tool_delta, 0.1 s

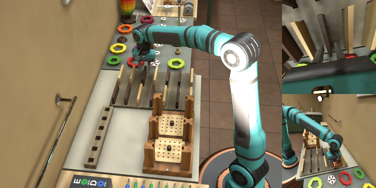R -29 1077 1402, 0 100 0, -99 0 14, 34. Camera 1928, -3 66 75, 100 5 0

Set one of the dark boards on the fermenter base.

R500500500500500500466
